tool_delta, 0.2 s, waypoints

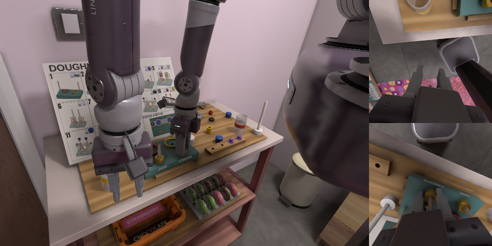R 19 372 497, 0 100 0, -41 0 -91, 26. L -93 313 268, 0 100 0, 95 0 31, 33. Base. Camera 438, 3 49 87, 100 -7 0

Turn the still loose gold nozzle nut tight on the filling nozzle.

R500499500500500523474 L500500500500500500500 B500500500
